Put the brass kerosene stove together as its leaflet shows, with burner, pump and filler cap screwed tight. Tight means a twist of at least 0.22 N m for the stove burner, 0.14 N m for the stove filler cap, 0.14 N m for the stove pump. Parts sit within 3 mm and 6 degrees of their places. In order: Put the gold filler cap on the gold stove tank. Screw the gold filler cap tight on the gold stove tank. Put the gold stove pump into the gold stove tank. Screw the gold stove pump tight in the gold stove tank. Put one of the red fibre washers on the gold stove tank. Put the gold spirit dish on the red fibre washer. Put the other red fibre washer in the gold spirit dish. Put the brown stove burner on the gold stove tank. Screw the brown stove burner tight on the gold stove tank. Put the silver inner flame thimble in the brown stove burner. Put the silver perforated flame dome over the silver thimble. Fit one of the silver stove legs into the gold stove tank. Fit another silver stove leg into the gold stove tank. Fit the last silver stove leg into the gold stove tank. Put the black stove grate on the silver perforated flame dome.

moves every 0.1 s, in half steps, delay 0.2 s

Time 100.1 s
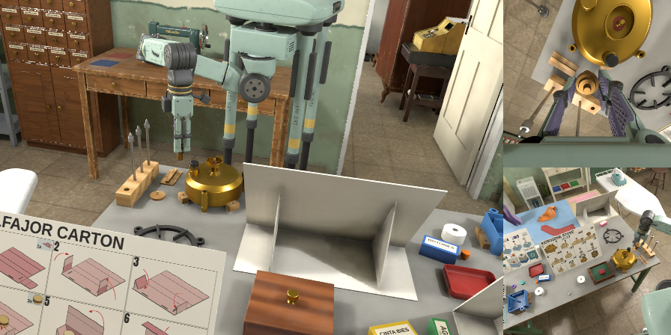C528 R463625528499600500554500416036e428582609

R568464496500408500500e510486458
R568482486500416500500e514478454
R568494480500422500500e514488444
R556502478500440500500e510504446
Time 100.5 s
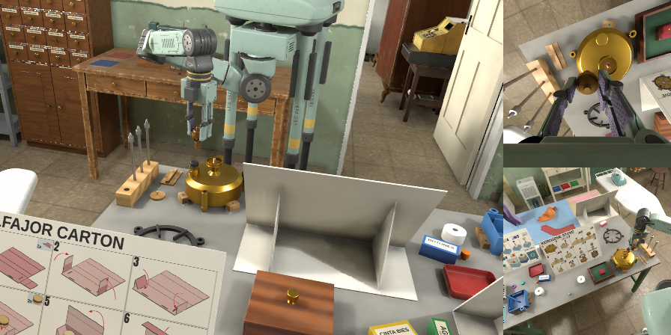C528 R477618527500600500594500465036e430579601

R540506480500458498500
R520504490500480498500
hold
hold
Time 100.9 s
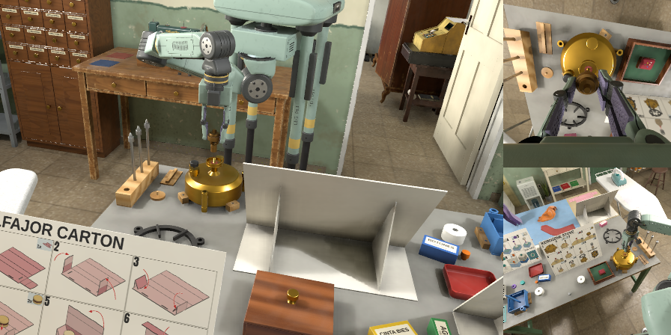C528 R486619524500600500600500496036e431580592

hold
R498512500
R498522500
R500524500
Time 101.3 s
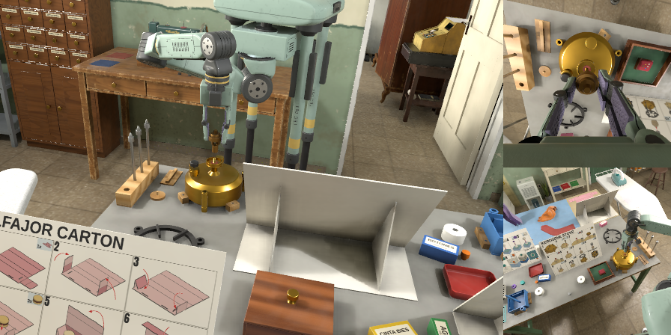C528 R486619524500600500600500497036e431580592

R500518500
R500516500
R500514500
hold
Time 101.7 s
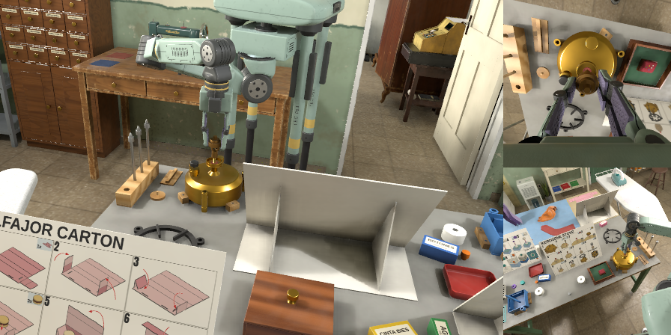C528 R486624524500600500600500497036e430583592

hold
hold
R500506500
R500512500500508500500
R500512500500544500500
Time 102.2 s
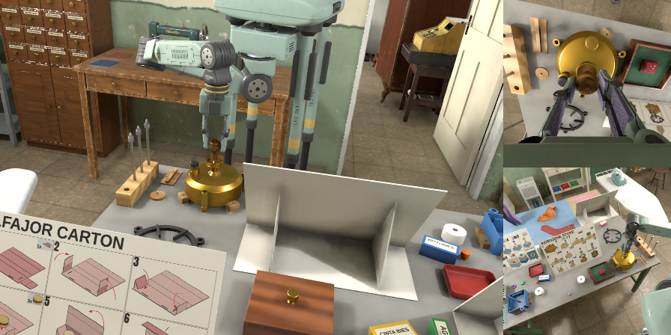C528 R486625524500600500600500497036e430583592

R500504500500584500500
R500502500500610500500e514448520
R500502500500614500500e514452518
R500502500500614500500e506478508
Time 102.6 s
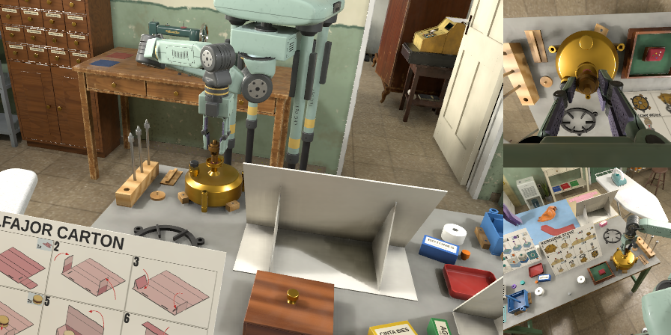C528 R486626524500600500591500459036e431578595

R500502500500612500500e500502498
R500502500500614500500e500502500
R500502500500612500500e500500500
R500502500500616500500e502494502
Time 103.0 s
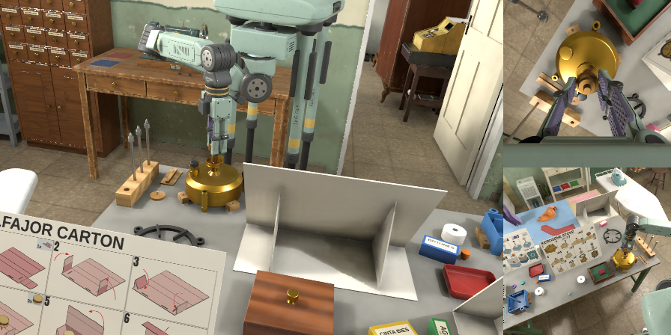C528 R486626524500600500533500406036e432575596

R498502500500616500500e498506498
R498502500500614500500e502496502
R498502500500612500500e500502498
R500502500500614500500e500498500
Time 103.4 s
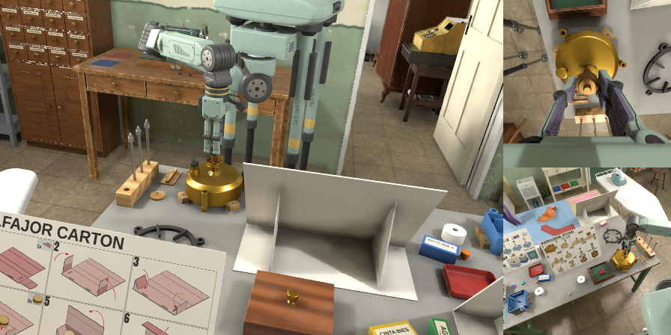C528 R486626524500600500455500411036e432575596

R498502500500614500500e498506498
R498502500500616500500e502496502
R498502500500614500500e500500502
R498502500500614500500e498504500
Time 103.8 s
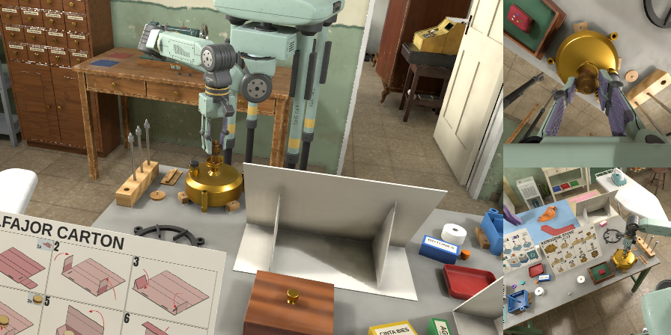C528 R486626524500600500404500471036e432575596

R498502500500614500500e498502500
R498502500500614500500e498506498
R498502500500612500500e502494504
R498502500500612498500e498504502
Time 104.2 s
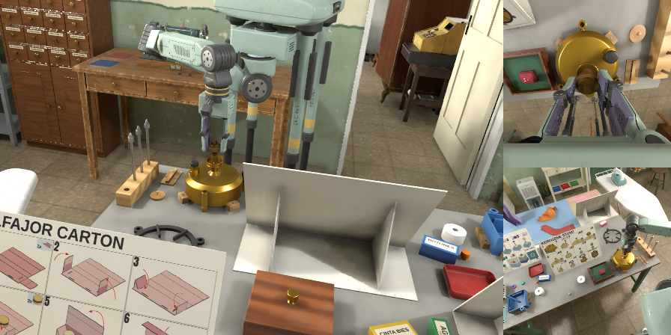C528 R486626524500600500413500549036e432575596

R498502500500614500500e498502502
R498502500500612500500e498506500
R498502500500612500500e504488508
R498502500500614500500e502494504
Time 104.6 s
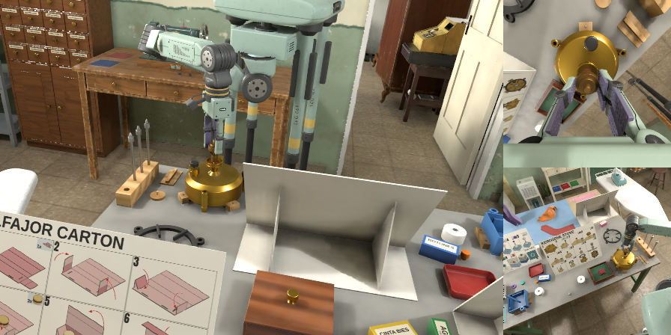C528 R486626524500600500474500597036e432575596

R498502500500608500500e502490506
R498500500500568500500
R498500500500528500500
hold
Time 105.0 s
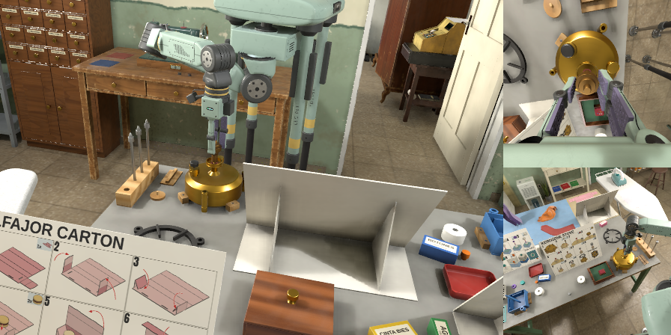C528 R486626524500600500548500588036e433572597

hold
R498502500500502500510
R498502500500496500508
R498502500500456500500
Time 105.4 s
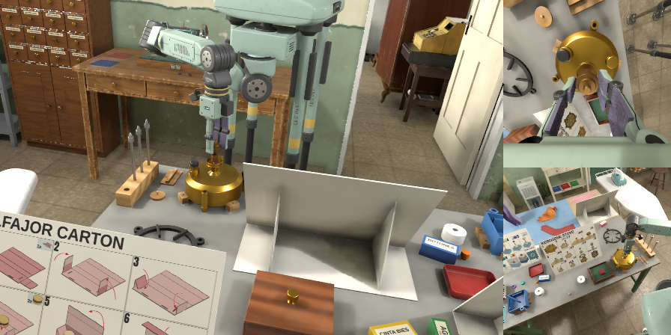C528 R486626524500600500553500585036e433572597

R500500500500412500500e486544484
R502500500500390500500
R500500500500386500500
R502500500500386500500
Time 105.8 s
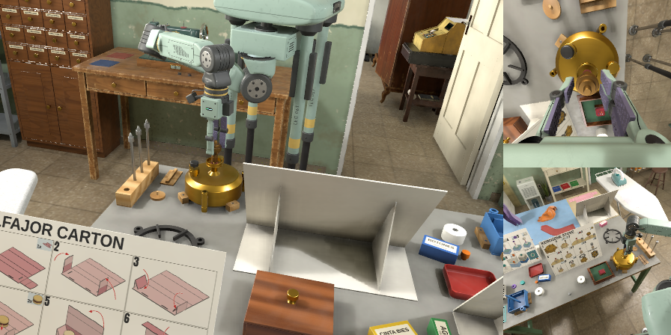C528 R486627524500600500516500599045e431579594

R500500500498386500500e496518492
R500500500500384500500e500494502
R500500500500384500500e502492502
R502500500500384500500e502496500
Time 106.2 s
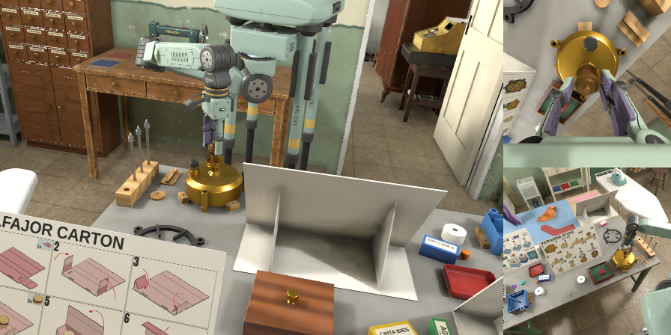C528 R486627524500600500440500580044e430583593

R500500500500386500500e500504498
R500500500500382500500e500500500
R500500500500384500500e498504500
R500500500500384500500e500496502
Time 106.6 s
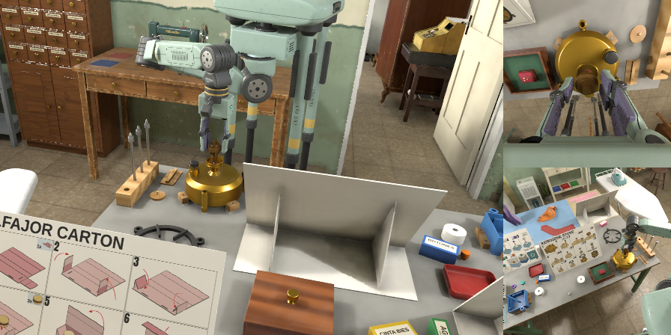C528 R486627524500600500401500510044e430583592

R500500500500384500500e498504500
R500500500500386500500e500500500
R500500500500384500500e498504500
R500500500500384500500e502490504
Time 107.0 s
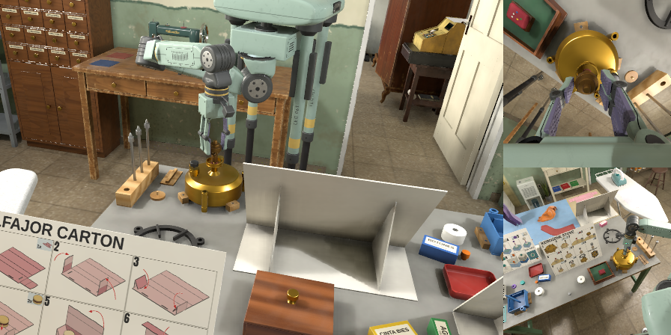C528 R486627524500600500425500434044e430584592

R500500500500384500500e500502500
R500500500500384500500e502496500
R500500500500386500500e498506498
R500500500500384500500e500494504
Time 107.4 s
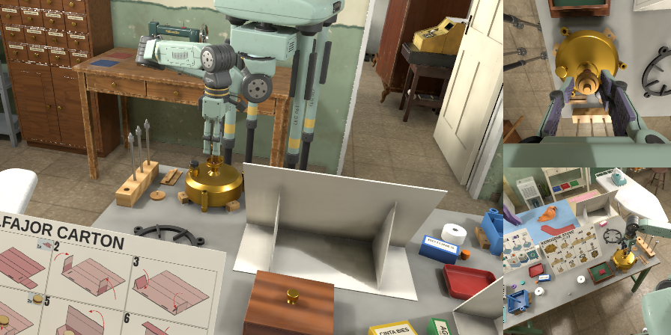C528 R486627524500600500497500400045e430583592

R500500500500384500500e500504498
R500500500500384500500e502494502
R500500500500386500500e498508498
R500500500500386500500e500498500
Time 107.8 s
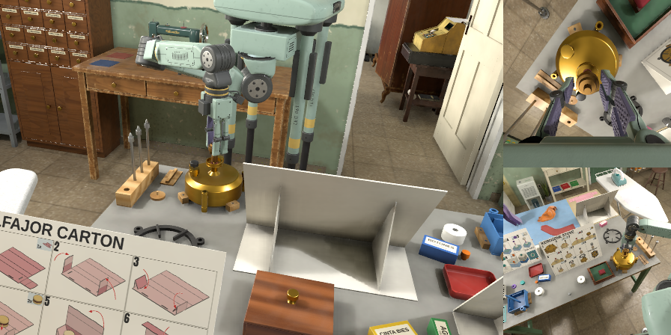C528 R486627524500600500572500430044e430583593

R500500500500384500500e498510496
R500500500500382500500
R500500500500392500482
R500500498500434500500
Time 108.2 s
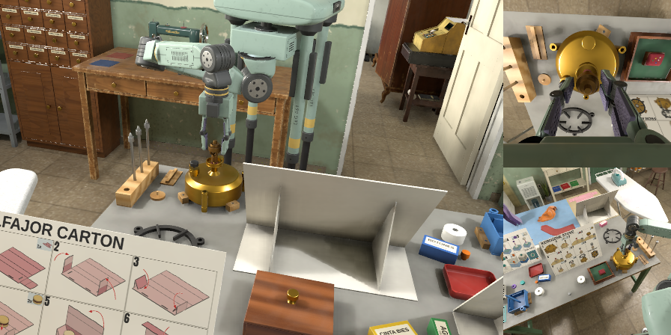C528 R486626524500600500600500505044e429586591

R500500500500484502500
R500500500500544502500e502476510
R498500500500590500500
R498500500500612500500
